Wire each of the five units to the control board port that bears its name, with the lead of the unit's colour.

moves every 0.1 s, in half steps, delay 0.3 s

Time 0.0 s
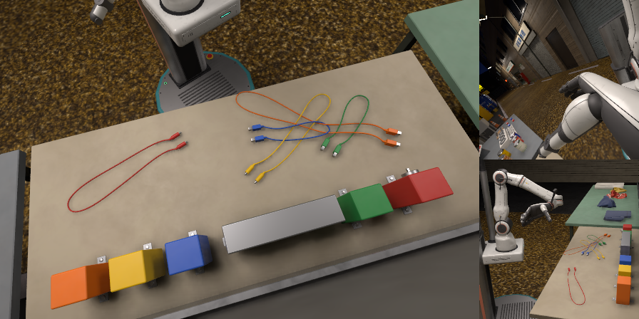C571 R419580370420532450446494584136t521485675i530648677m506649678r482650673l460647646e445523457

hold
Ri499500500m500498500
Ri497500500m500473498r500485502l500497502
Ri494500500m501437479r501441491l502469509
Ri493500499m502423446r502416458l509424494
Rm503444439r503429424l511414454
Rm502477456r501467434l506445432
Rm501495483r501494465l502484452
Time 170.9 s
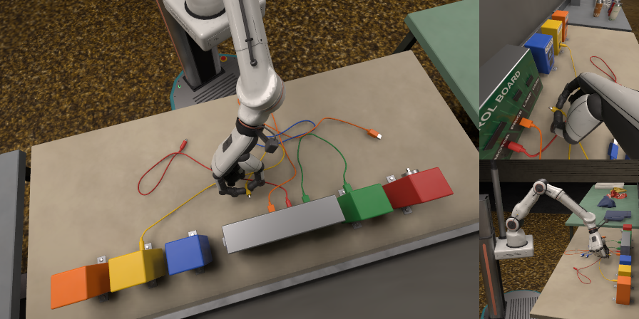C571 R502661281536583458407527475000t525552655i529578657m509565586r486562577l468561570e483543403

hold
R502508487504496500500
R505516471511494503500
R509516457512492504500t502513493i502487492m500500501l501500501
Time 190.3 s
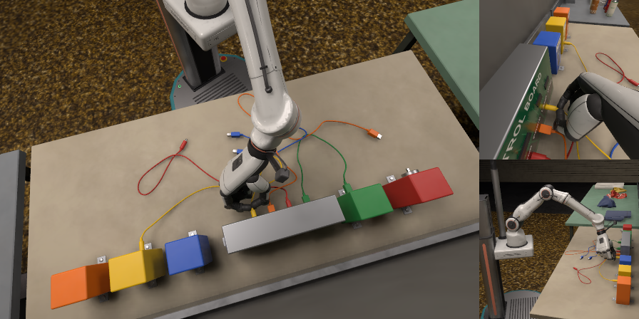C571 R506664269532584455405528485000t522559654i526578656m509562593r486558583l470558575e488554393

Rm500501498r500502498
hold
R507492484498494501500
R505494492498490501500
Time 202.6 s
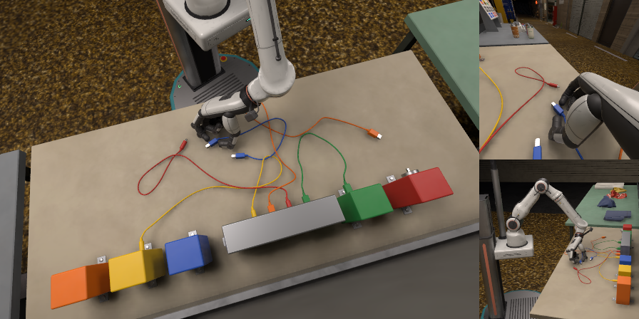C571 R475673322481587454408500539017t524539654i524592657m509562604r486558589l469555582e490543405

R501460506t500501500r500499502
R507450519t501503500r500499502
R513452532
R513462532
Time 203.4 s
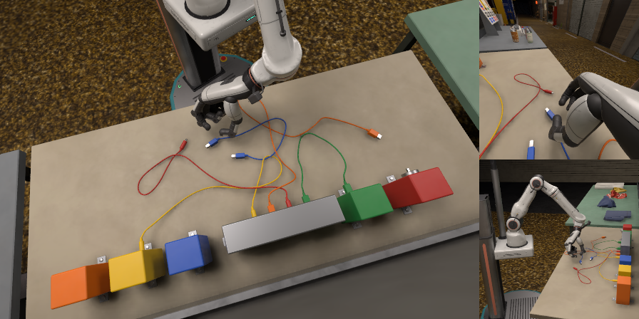C571 R478661327481587454408500539014t524541655i524592657m509562605r486557594l470555585e488537414

hold
hold
Rt509512505i504492503
Rt508517504i503498503
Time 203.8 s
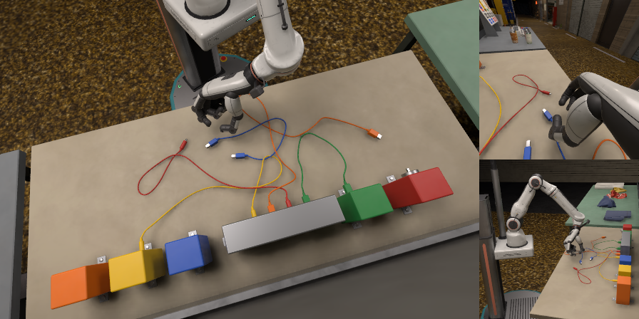C571 R478660329481587454408500539014t524541655i524592657m509562605r486557594l470555585e488536416

Rt509522500i503504504
Rt505524497i502509505
Rt505524495
Rt503520496i501504504
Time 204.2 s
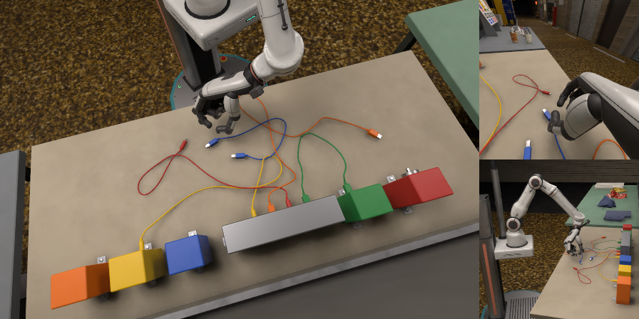C571 R478660329481587454408500539000t533557658i528590660m509562605r486557594l470555585e488536416

Rt501511499i500504503
Rt500504502i500504503
Rt500501503i500504503
Rt500500503i500504503
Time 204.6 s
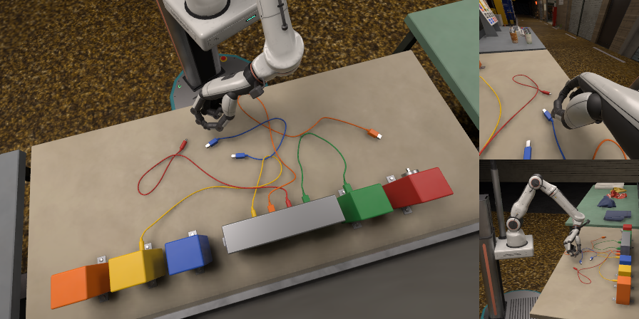C571 R478660329481587454408500539000t537582655i529598666m509562605r486557594l470555585e488536416

Rt500499503i500504503
Rt500499503i500504503
R500498500500502500500t500498503i500504503
R507500493502508503500t500498503i500505503
R516502488505514509500t500498503i501505503
R522504482509522515500i501505502
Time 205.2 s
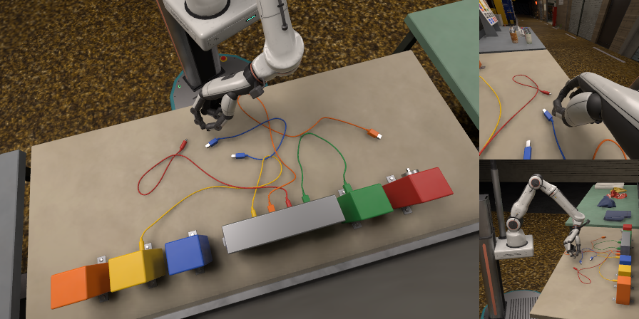C571 R478660329480587454408500539000t537582660i529606671m509562605r486557594l470555585e488536415

R524506478513528518500t500499502i500506502
R521510477513530518500t500499502i500506502
R519510477512530519500t500498502i500505502
R516512476512528519500t499497503i500505502
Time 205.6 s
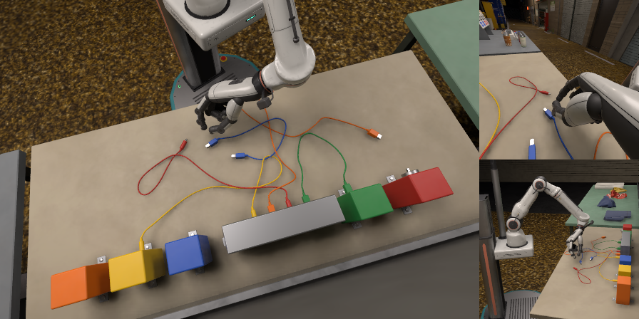C571 R481660327470587461413492549000t537579663i530612675m509562605r486557594l470555585e493542408

R514518477513528518500t499495504i500506501
R505528478509524515500t499496504i500505501
R496534482505516511500
R491532489500508504500t500499501
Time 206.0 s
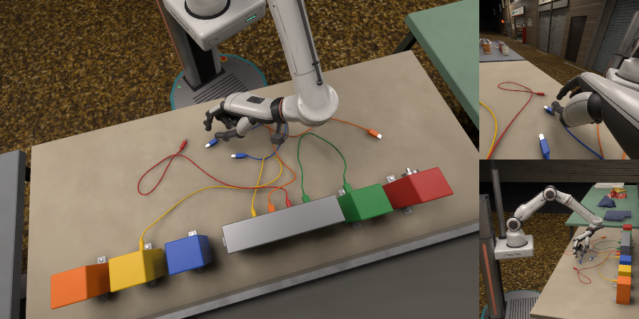C571 R485662322450584482430473566000t536577667i530620678m509562605r486557594l470555585e502566390

R492528495
R496520498
R498512501500498500500
hold
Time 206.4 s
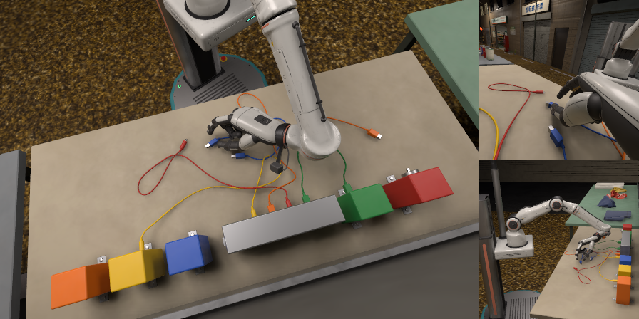C571 R484669319443581491440466573000t536573670i530624678m509562605r486557594l470555585e503579383

R498502501t499498501
Rt498496502
R498500501t500494502
Rt502497501i500491500
